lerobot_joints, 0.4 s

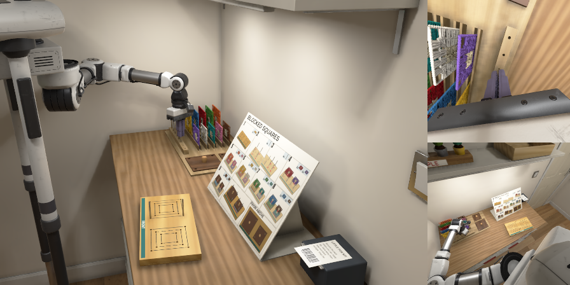R joints -63 91 96 108 91 84 29, 713 72 67, 0 0 -100, -96 -27 0, 4. Torso joints 646. Base. Camera -34 -1385 702, 49 78 -38, 85 -53 0
{"j1.pos": -62.5, "j2.pos": 90.9, "j3.pos": 96.0, "j4.pos": 108.2, "j5.pos": 91.1, "j6.pos": 84.0, "j7.pos": 28.6, "grip.pos": 3, "t1.pos": 645.9, "forward.pos": 0.0, "left.pos": 0.0, "turn_left.pos": 0.0}

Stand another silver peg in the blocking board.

{"j1.pos": -62.7, "j2.pos": 92.3, "j3.pos": 94.3, "j4.pos": 108.5, "j5.pos": 89.3, "j6.pos": 85.1, "j7.pos": 28.6, "grip.pos": 0, "t1.pos": 646.0, "forward.pos": -0.3, "left.pos": 0.0, "turn_left.pos": 0.0}
